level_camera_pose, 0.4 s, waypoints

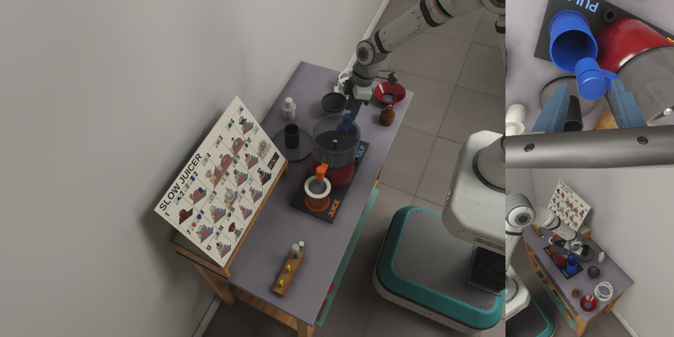R 207 958 799, -19 97 -15, 1 -15 -99, 43. Camera 1177, -10 84 53, 99 12 0
R552740450481597485501485401043

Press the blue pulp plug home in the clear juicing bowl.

R552740453483589457498456410070
